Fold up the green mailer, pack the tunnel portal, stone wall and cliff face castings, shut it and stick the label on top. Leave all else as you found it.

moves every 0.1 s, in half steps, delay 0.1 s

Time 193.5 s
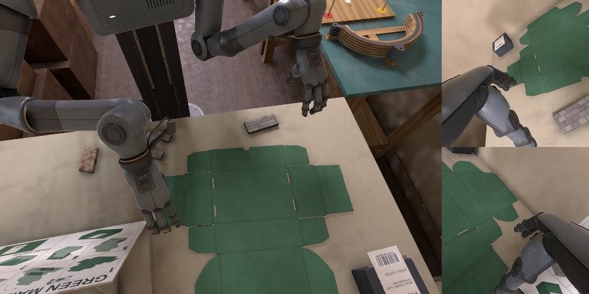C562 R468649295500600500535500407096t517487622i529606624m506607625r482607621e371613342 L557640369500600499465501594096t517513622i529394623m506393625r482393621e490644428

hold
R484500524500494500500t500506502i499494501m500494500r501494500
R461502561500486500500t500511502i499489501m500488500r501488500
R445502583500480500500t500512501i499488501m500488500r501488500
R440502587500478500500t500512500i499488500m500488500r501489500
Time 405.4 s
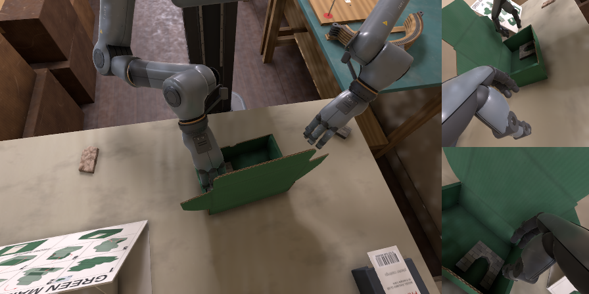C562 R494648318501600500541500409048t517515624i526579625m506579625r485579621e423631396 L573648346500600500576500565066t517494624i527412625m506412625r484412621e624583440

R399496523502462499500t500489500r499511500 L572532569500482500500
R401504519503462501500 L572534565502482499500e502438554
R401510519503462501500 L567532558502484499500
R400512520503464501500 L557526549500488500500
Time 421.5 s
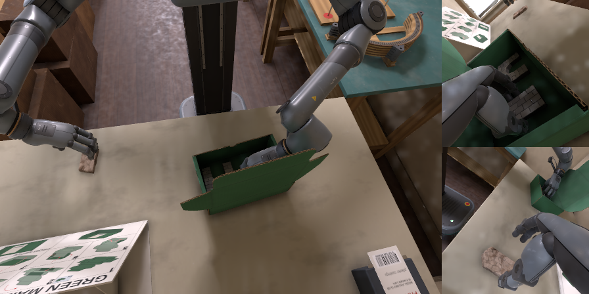C562 R399659338500600500600500502075t517501624i528592625m506593624r483593621e382608421 L528672322500600500595500531043t516486624i526427625m506427625r485427621e594606403

Li501492500m500492500r499492500
Lt501501500
hold
hold
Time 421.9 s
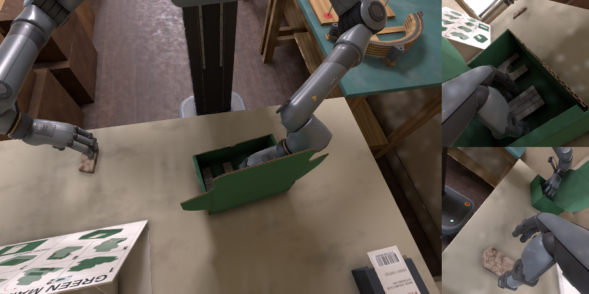C562 R399659338500600500600500502075t517501624i528592625m506593624r483593621e382608421 L528672322500600500595500531055t516490624i527419625m506419625r484419621e594606403

hold
Lt500499500
hold
L500496500
L500476500
L500450500
L501424502e523466497
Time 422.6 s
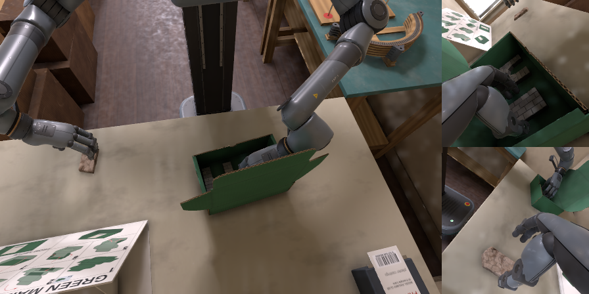C562 R399659338500600500600500502075t517501624i528592625m506593624r483593621e382608421 L528668322500600500595500531054t517489624i527418625m506418625r484418621e595605403

L501412506e525460498
L498422510e522466499
L497442512
L497468508
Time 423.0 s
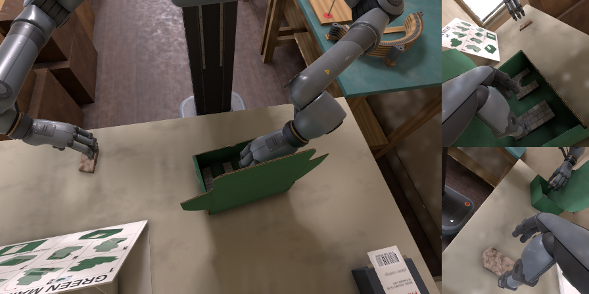C562 R399659338500600500600500502075t517501624i528592625m506593624r483593621e382608421 L528651324500600500595500531054t517489624i527418625m506418625r484418621e600598403

L499490503
hold
hold
hold
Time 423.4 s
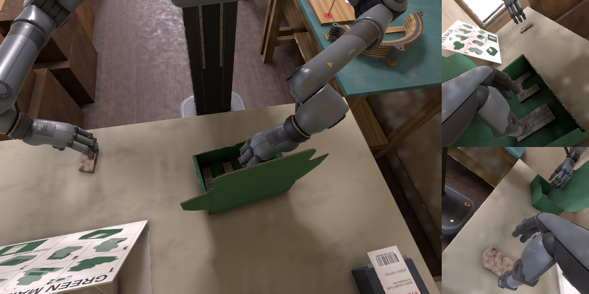C562 R399659338500600500600500502075t517501624i528592625m506593624r483593621e382608421 L528649325500600500595500531054t517489624i527418625m506418625r484418621e601597404

R497528503500492500500
R494556507500486500500
R495562504498490501500
R498554501
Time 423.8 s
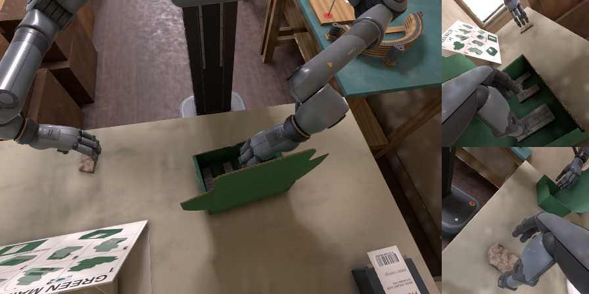C562 R398667339500600500600500508075t517501624i528592625m506593624r483593621e383610420 L528649325500600500595500531054t517489624i527418625m506418625r484418621e601597403

R500540500
R500524500500500500500
R501512502
hold
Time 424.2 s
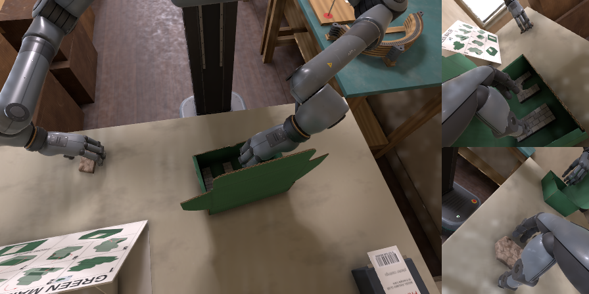C562 R398674339500600500600500509075t517501624i528592625m506593624r483593621e385613419 L528649325500600500595500531054t517489624i527418625m506418625r484418621e601597403

R500500500
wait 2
R500502500
R500506500
hold
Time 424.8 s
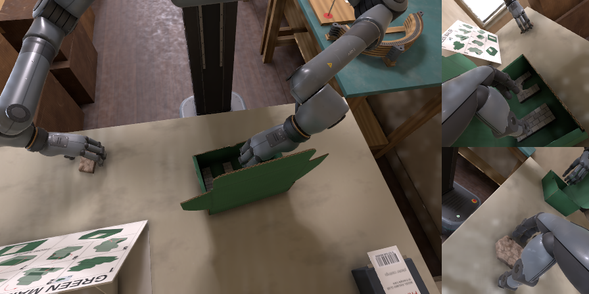C562 R398675339500600500600500508075t517501624i528592625m506593624r483593621e385613419 L528649325500600500595500531054t517489624i527418625m506418625r484418621e601597403

hold
Rt500502500i500497500m500497500r500497500
R500500500t500508500i499492500m500491500r501492500
Rt500512500i499488500m500488500r501488500
Rt500511500i499488500m500488500r501488500
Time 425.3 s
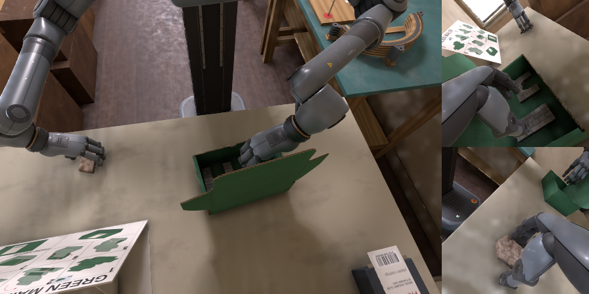C562 R398675339500600500600500508065t517506624i527587625m506587624r484587621e386613418 L528649325500600500595500531054t517489624i527418625m506418625r484418621e601597403

Rt500510500i499488500m500488500r501488500
Rt500510500i499488500m500488500r501488500
Rt500509500i499488500m500488500r501489500
Rt501500500i500499500m500501500r500496500
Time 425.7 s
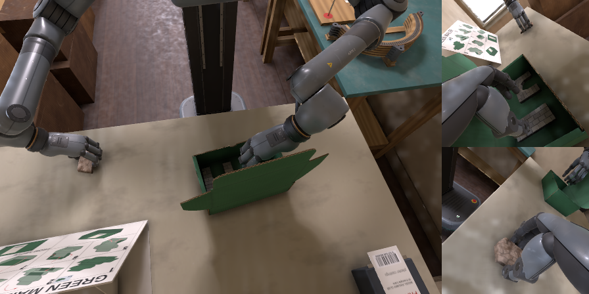C562 R398675339500600500600500508042t516516624i526575625m506573625r485572621e386613418 L528649325500600500595500531054t517489624i527418625m506418625r484418621e601597403

Rt501507499i500498499m500501499
Rt501515497i500496498m500500498r500501500
Rt501516497i500493498m500497499r500499499
Rt501517497i499490498m500494499r500497499
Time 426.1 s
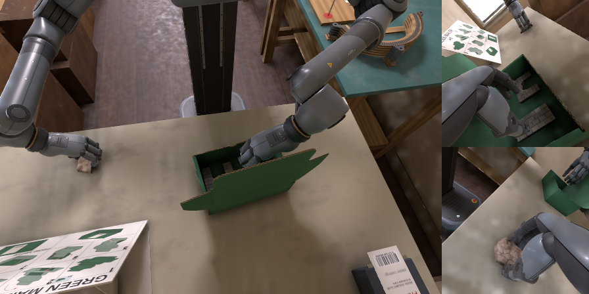C562 R398675339500600500600500508041t517517624i526575625m506574624r485571621e385613418 L528649325500600500595500531054t517489624i527418625m506418625r484418621e601597403

Rr500497499
Rr500498500
Rt500516497
R500498500
R500486500
R500468500
R501446502
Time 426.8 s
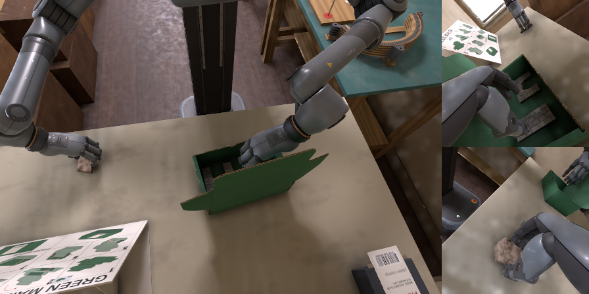C562 R398674339500600500600500508040t516517623i526574624m506573624r485571621e385613419 L528649325500600500595500531054t517489624i527418625m506418625r484418621e601597403

R503438501
R501458502
hold
hold
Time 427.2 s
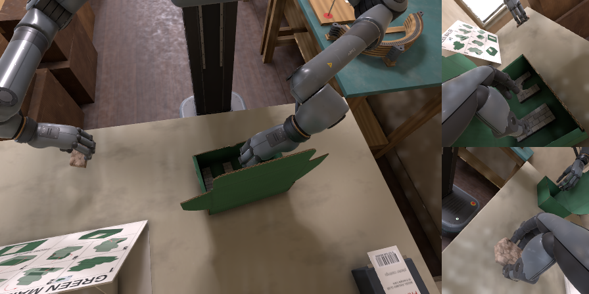C562 R398663339500600500600500508040t516517623i526574624m506573624r485571621e383609420 L528649325500600500595500531054t517489624i527418625m506418625r484418621e601597403

hold
hold
hold
R542488490498498501500 L538490518502492499500
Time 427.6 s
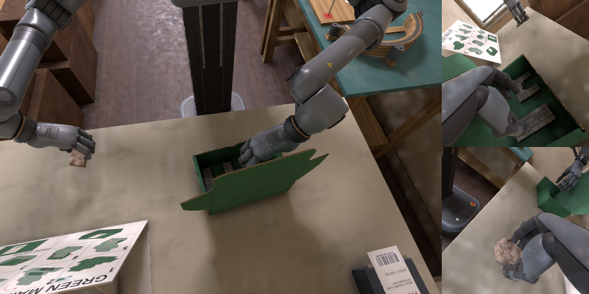C562 R398663339500600500600500508040t516517623i526574624m506573624r485571621e383609420 L528649325500600500595500531054t517489624i527418625m506418625r484418621e601597403

R583476481498494501500 L579480535501484497500
R604472478498494501500 L599482542499480498500
R605474480498496501500 L601490541500480500500
R600478480500496500500 L596496541501478502500
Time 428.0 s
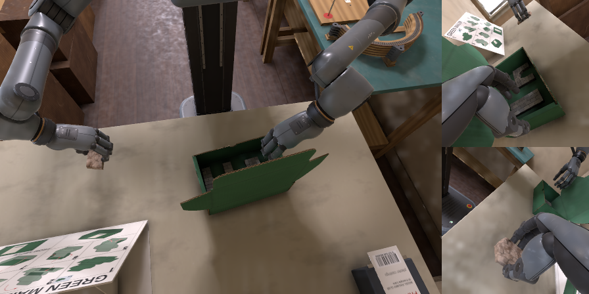C562 R415659335499600499599501512040t516517623i526574624m506573624r485571621e385611417 L544646332501600500591499542054t517488624i527418625m506418625r484418621e611594414

R596480480 L589498539503476501500
R594478481500498500500 L577498532502476499500e535466565
R597476482500498500500 L565500524500478500500e525468552
R598476479502496499500 L539502514500486500500
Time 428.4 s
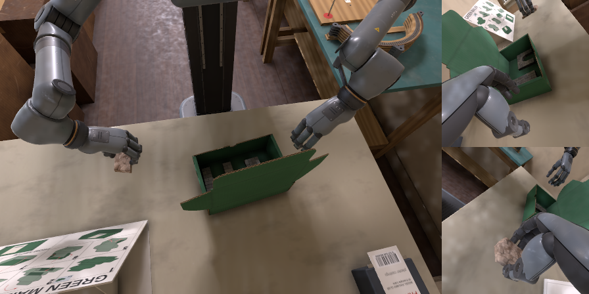C562 R437654330499600499599501514040t516517623i526574624m506573624r485571621e389613409 L563645339500600500582500557054t517488624i527418625m506418625r484418621e621588430

R600478478502496499500
R598478479502494499500 L499500498
R598478479501494497500
R600480480499494498500t502516498r500497499 L501498502
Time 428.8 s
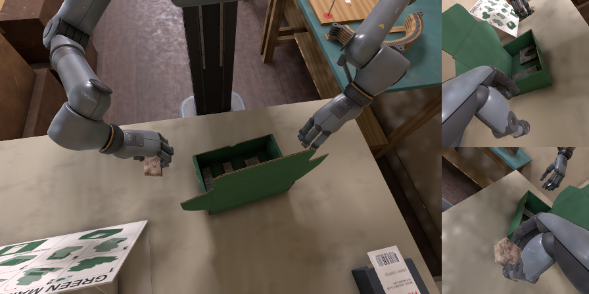C562 R459649325499600501598501518040t516517623i526574624m506573624r485571621e398615397 L566645340500600500579500561054t517488624i527418625m506418625r484418621e622585434

R602484484500492500500
R603488486499492498500
R601494486499492498500
R601504491499492498500
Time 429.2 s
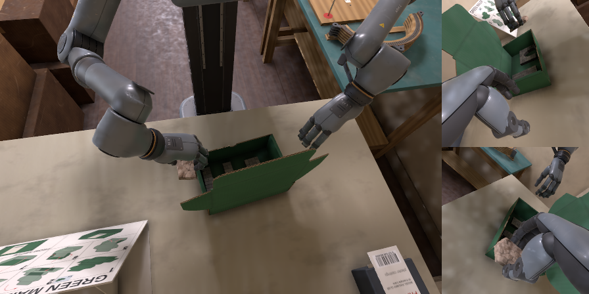C562 R484646321499600501597501525040t517517624i526574624m506573624r485570621e413615383 L566645341500600500580500561054t517488624i527418625m506418625r484418621e623585434

R601512495497494499500 L500500500
R594520500497494499500
R583526505497496497500
R550518504
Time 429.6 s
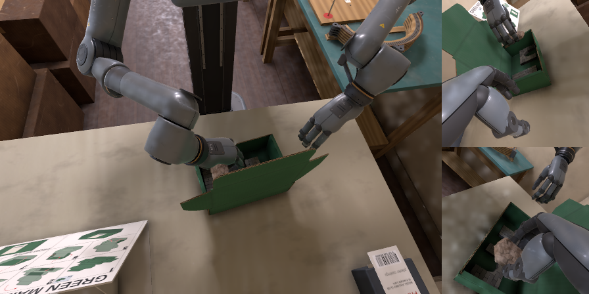C562 R505650321500600500596500529040t517517624i526574624m506573624r485570621e427616377 L566645341500600500580500561054t517488624i527418625m506418625r484418621e623585434

R514506503499500498500
L496500500
hold
R499502498
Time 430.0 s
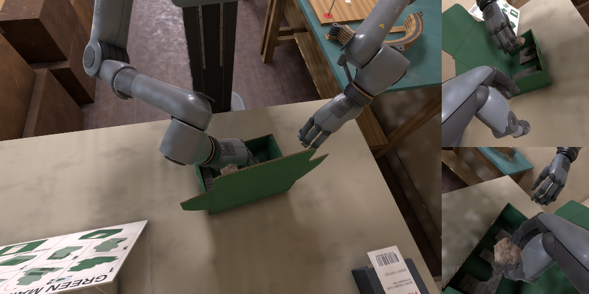C562 R507651321500600500596500529040t517517624i526574624m506573624r485570621e428616377 L566645341500600500580500561054t517488624i527418625m506418625r484418621e622585434

R507522495 L503500501
R514546492
R510564493
R503568497
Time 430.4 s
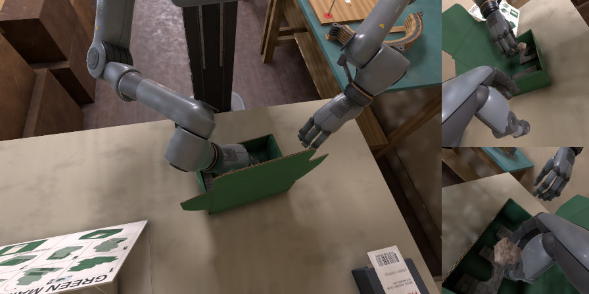C562 R509658320500600500596500529040t517517624i526574624m506573624r485570621e430617377 L566645341500600500580500561054t517488624i527418625m506418625r484418621e623585434

R500558500
R498542501
R498522501
R500508500
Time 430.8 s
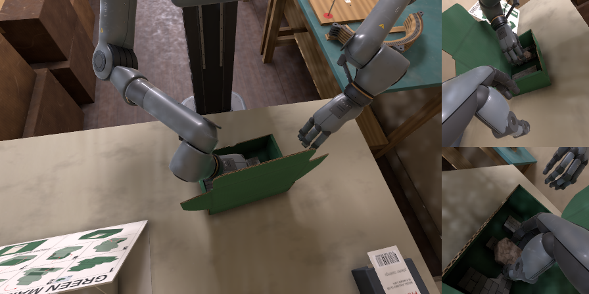C562 R509669320500600500596500529040t517517624i526574624m506573624r485570621e432620379 L566645341500600500580500561054t517488624i527418625m506418625r484418621e623585434

hold
hold
hold
Rt500508499i500495500m500497500r500499500
Rt500499500i500499500m500499500r500499500
